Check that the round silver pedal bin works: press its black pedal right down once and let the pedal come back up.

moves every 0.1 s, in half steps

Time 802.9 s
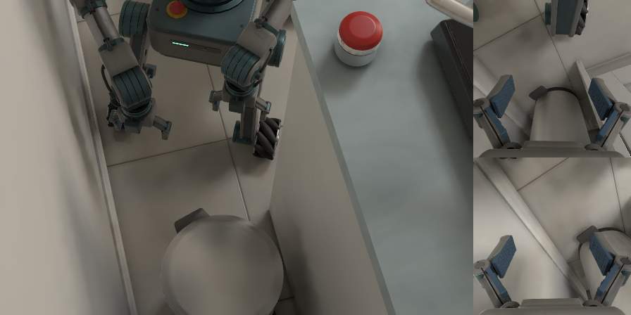C569 R456901423500600500598501478096e424815489 L511899433500600499598500479096e554816495

R500498500500500500460 L500498500
R500500500494498501460 L500498504
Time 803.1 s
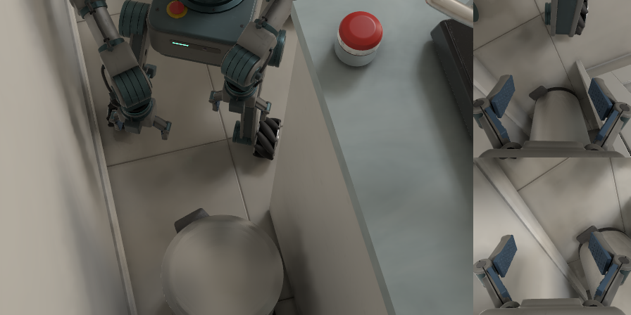C569 R456901422499600500598501478089e424815489 L511899432500600499598500479096e554816495

R498502499487494501460 L500496512
R498506499479492503460 L500496522
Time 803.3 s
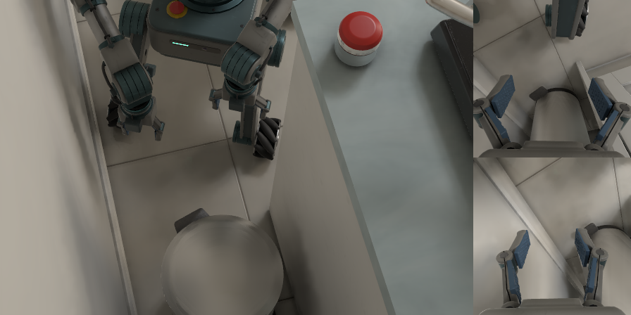C569 R456902422499600494598500481052e424816490 L511899434500600500598500479096e554816496

R498508496472488503460 L502498527
R499510497469486504460 L500498529
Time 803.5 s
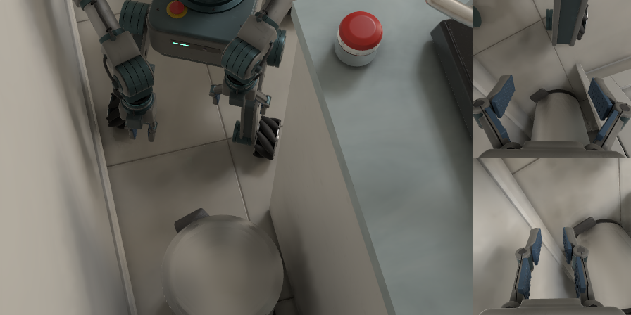C569 R456903422498598483599500486021e422816494 L511899437500600499598500478096e555815498

R499510494466486504470 L499498531
R499510497470488502500 L500498526
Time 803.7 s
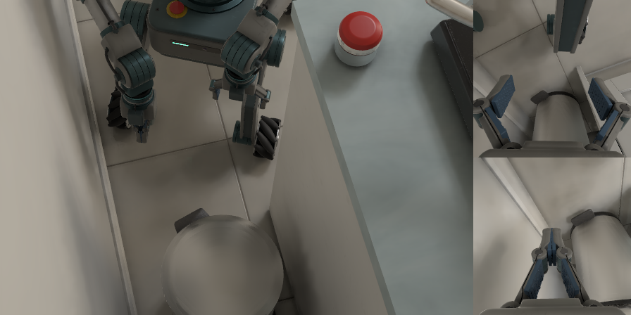C569 R456905421498596471600500491000e421816497 L511899440500600499598500479096e555815500

R500506500477490502500 L500496522
R500502500484494502500 L501496513
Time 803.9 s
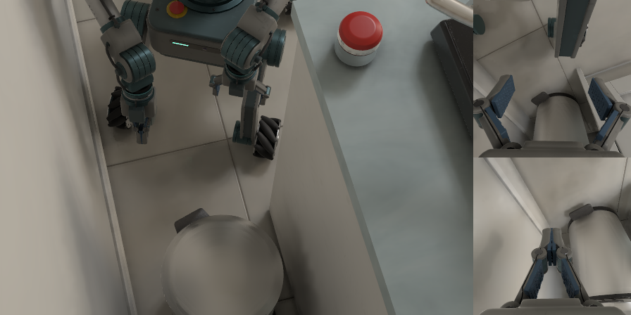C569 R455905421498593464600500494000e420816500 L511899442500600499598500479096e556814502

L501498506
R500498500
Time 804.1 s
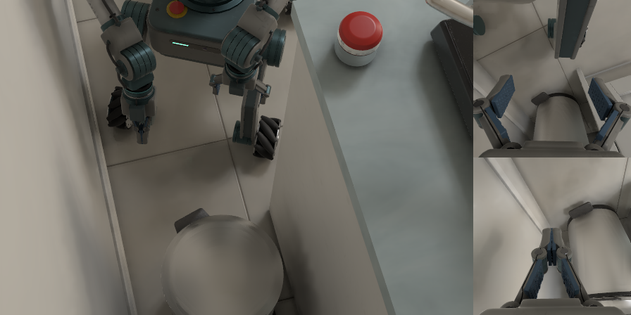C569 R456906421498593463600500495000e420816501 L511899443500600499598500479096e556814503

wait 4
R500496500 L502496501
hold
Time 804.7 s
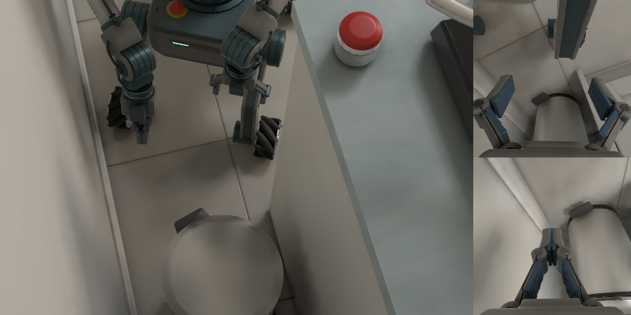C569 R456905421498593463600500495000e420816501 L511899443500600500598500479096e556814503

R499496502
hold
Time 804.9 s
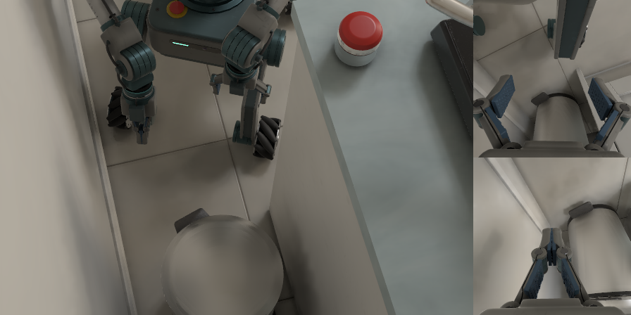C569 R455905421498593462600500495000e420816501 L512899443500600500598500479096e556814503

hold
B500500501
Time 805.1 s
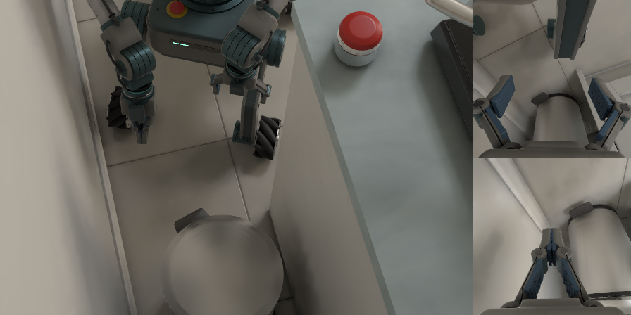C569 R455905421498593463600500495000e420816501 L512899443500600500598500479096e556814503

B503503510
B508507525
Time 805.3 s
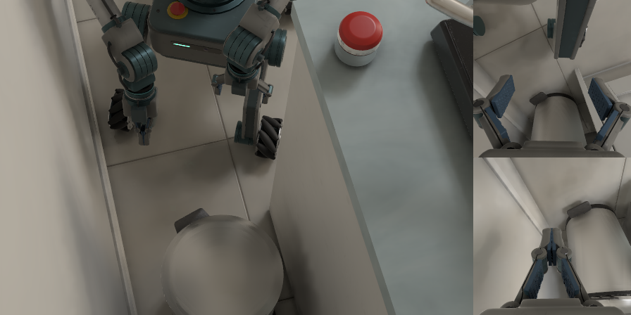C569 R458905419499593462600500497000e420816500 L513899442500600499598500481096e556814503

L500498500 B513512540
B516517552
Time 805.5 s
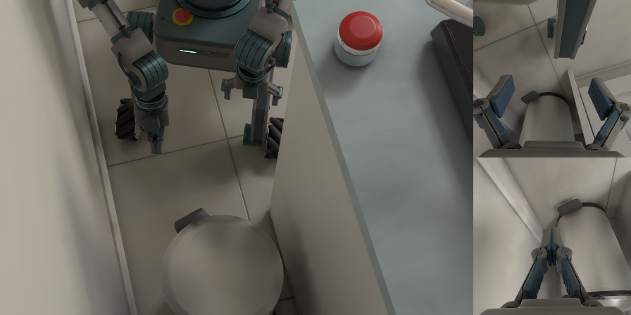C569 R466905413502593462600500504000e423816492 L520899440500600499599500488096e558814504

R503496499 B519520561
B521521566
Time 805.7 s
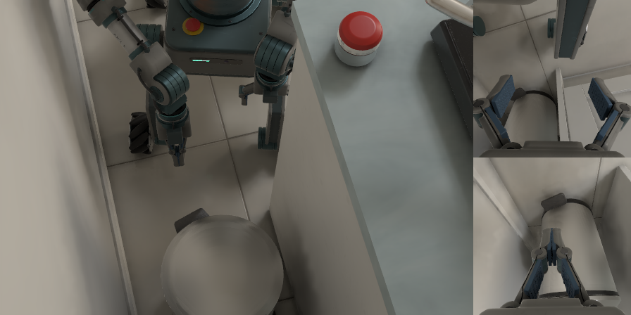C569 R480905405505593463599500514000e429816481 L531899438500600499600500497096e562814505

B521520567
B519519564
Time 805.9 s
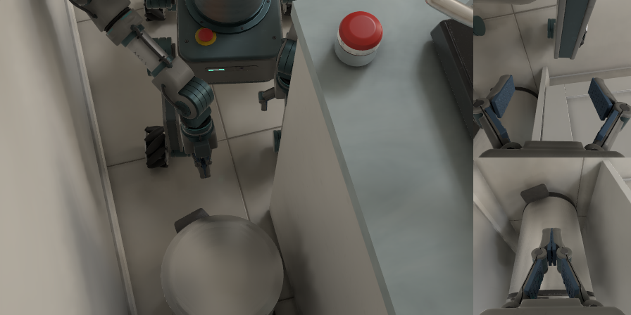C569 R494905399509593464597500524000e435816468 L541899436500600500600500508096e566814506

B517516556
B513513543
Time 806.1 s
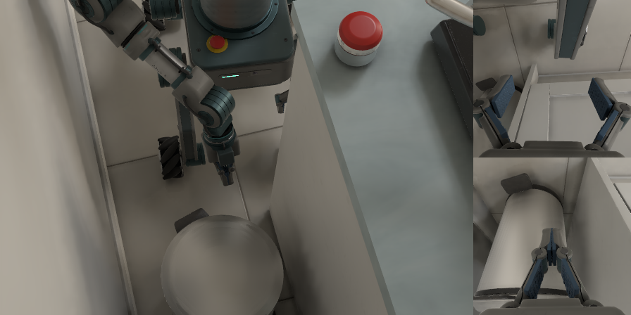C569 R505905395512593464595500531000e442816459 L550899436500600500599500516096e568814508

B509508529
B504504513
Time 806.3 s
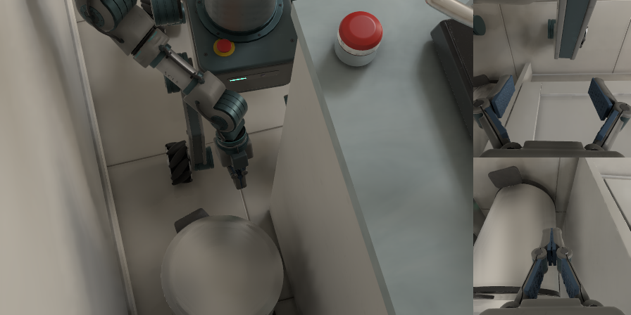C569 R511905394513593465594500535000e446816454 L554899436500600499598501519096e570814509

hold
hold
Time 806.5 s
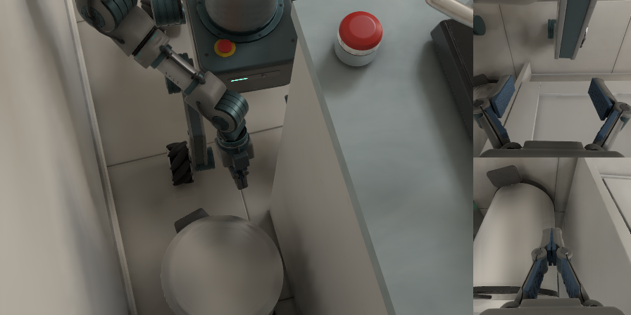C569 R511905394513593465594500535000e446816453 L553899436500600499598500519096e570814509

hold
hold
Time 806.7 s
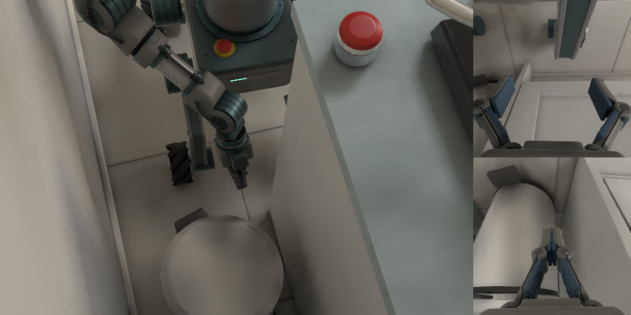C569 R510905394513593465594500535000e446816453 L553899436500600500598500519096e570814509

hold
hold
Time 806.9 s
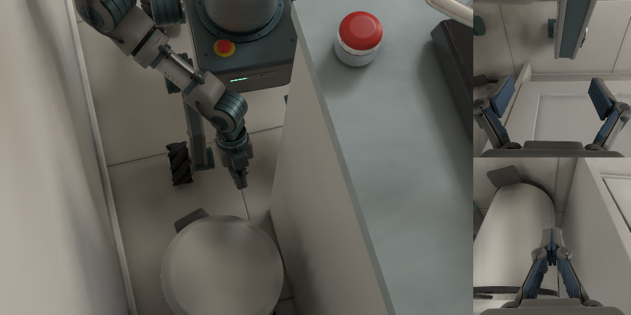C569 R511905394513593465594500535000e446816453 L553899436500600500598500519096e570814509

R497498501
R494500498503498499500e503500507
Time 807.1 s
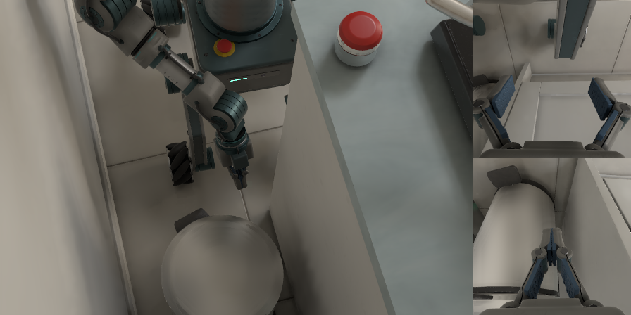C569 R510905394513593465594500535000e446816453 L553899436500600500598500519096e570814509

R485502497504494498500e504502517
R474506495504492498500e504502524
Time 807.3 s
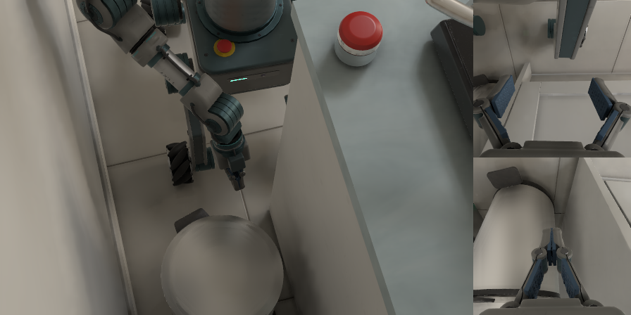C569 R508906393515593467593498538000e447817455 L553899436500600500598500519096e570814509

R461510494504492498500e504504531
R449512494504490498500e504502538
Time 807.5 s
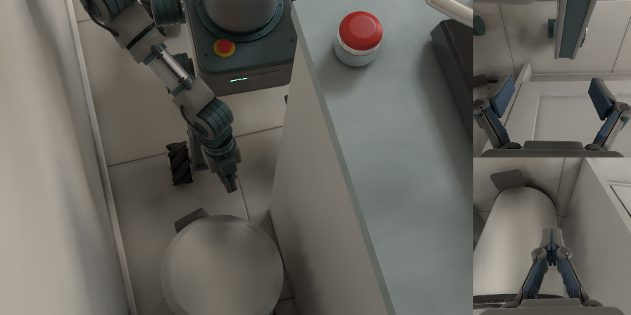C569 R503908392517594470591497541000e447817458 L553899436500600500598500519096e570814509

R437514498502490497500e503502543
R422516502499490497500e501500546
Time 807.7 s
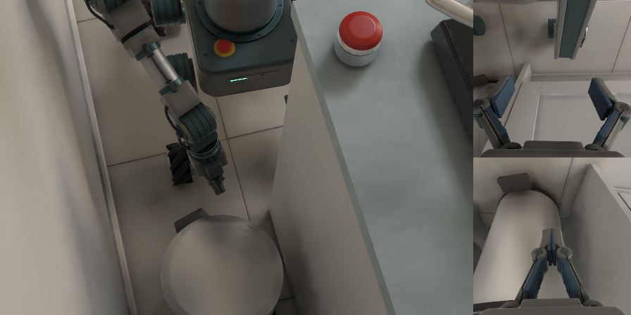C569 R496910392520594471590495544000e447817463 L553899436500600500598500519096e570814509

R412518508496492500500e503498547
R410518511493494503500e505496544
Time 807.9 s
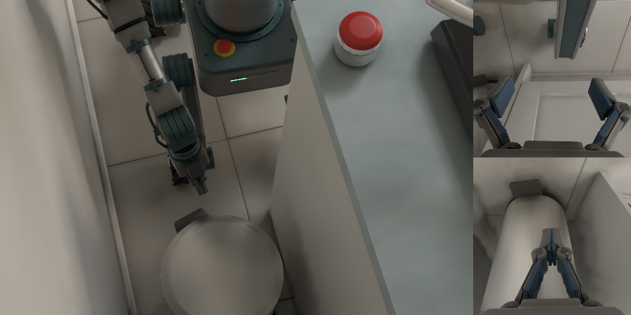C569 R486912393521593470588495547000e447817468 L553899436500600500598500519096e570814509

R412516515495494504500e504496538
R424512518495496504500e503498533
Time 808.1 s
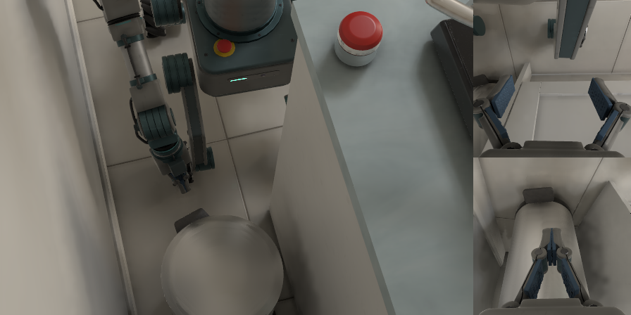C569 R477914395520593469587497549000e447816472 L553899436500600500598500519096e570814509

R444508514494498506500e504498524
R466504509e504498512
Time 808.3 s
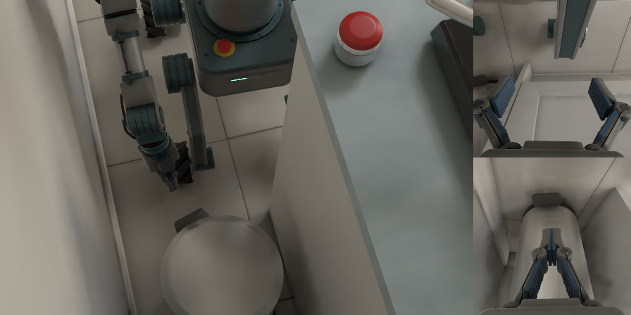C569 R471915396519593468587499549000e447816476 L553899436500600500598500519096e570814509

hold
hold
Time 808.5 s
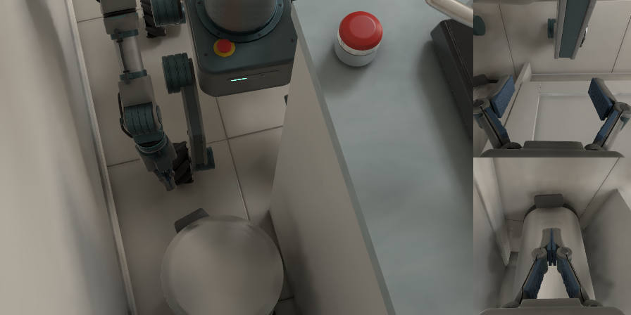C569 R470915396519593468587500549000e447816476 L553899436500600500598500519096e570814509

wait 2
R500496500 L500496500
hold
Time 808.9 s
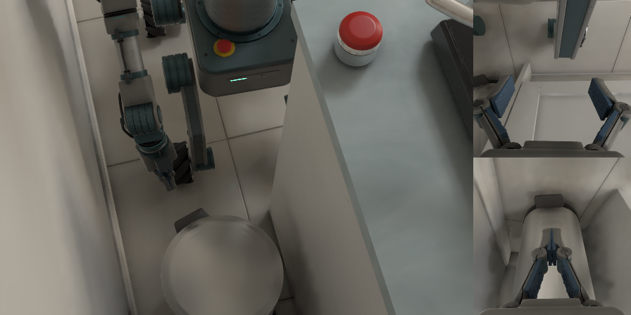C569 R470915396519593468587500549000e447816476 L553899436500600500598500519096e570814509

R500496500e498510506 Le501510503
Re498516511 Le501516506
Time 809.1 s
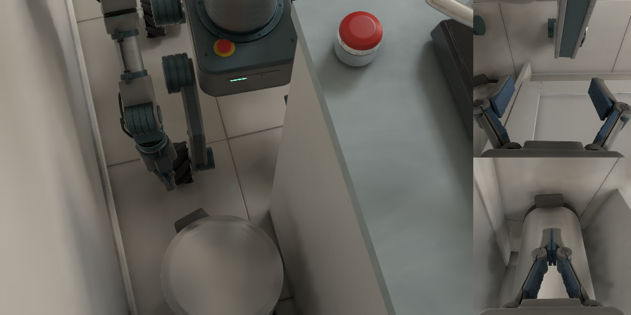C569 R470915396519593467587500549000e447817477 L553898436500600499598500519096e570815509

R500496500e497520512 L500496500e501520506
Re497520512 Le501520506
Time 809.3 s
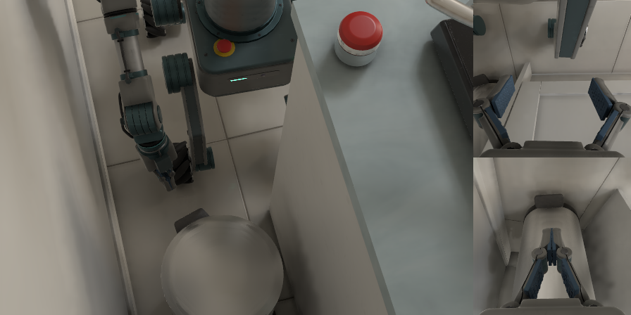C569 R470915396518593468587500549000e447819478 L553898436500600500598500519096e570817510

R500496500e496524514 Le501524506
Re496526514 Le500528507
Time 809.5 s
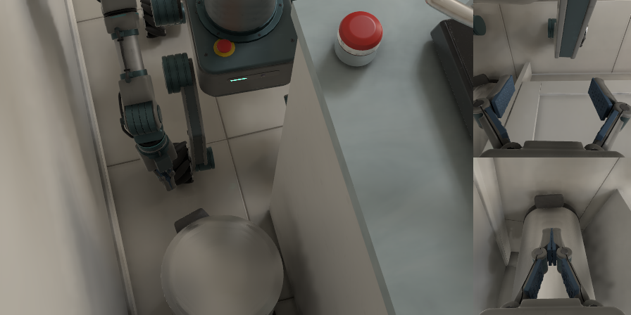C569 R470915396518593468587500549000e446821480 L553898436500600500598500519096e570819511

Re495530516 L501498498e500530507
Re495530516 Le500532507
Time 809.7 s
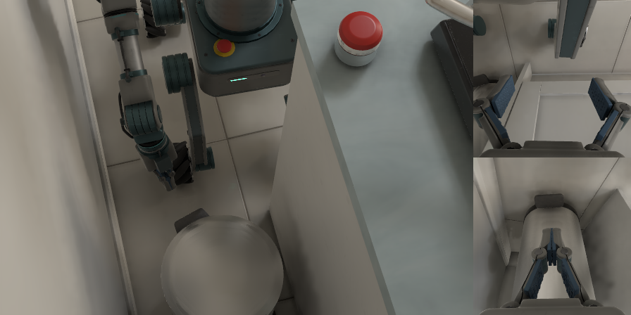C569 R470914396518593468587500549000e446824482 L553898436500600500598500519096e570823512

Re496532514 Le500532507
Re496532514 Le500532504
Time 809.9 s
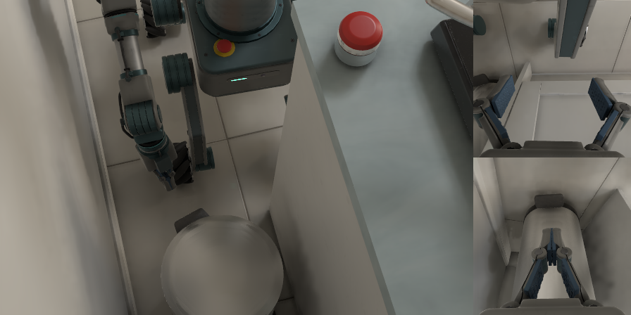C569 R470914396518593468587500549000e445828483 L553898436500600499598500519096e570826513

Re494532513 Le500534504
Re495532511 Le500534504
